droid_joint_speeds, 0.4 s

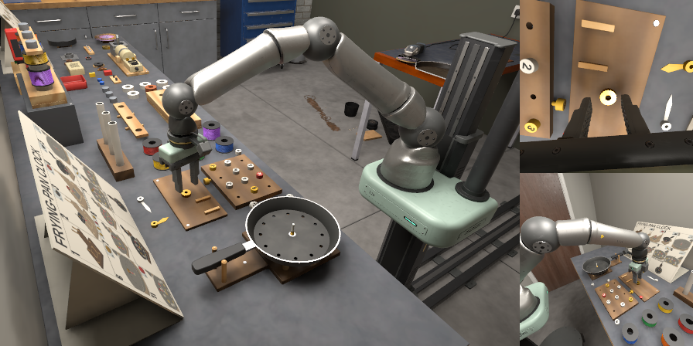R joints 39 51 35 70 -29 68 -107, 642 -216 45, -1 0 -100, 97 25 -1, 38. Torso joints 451. Camera 915 482 600, -48 -67 -57, -84 54 6

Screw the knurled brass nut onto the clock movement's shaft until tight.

[-0.01, 0.01, -0.01, 0.00, -0.01, -0.01, -0.01, 0.65, 0.000]
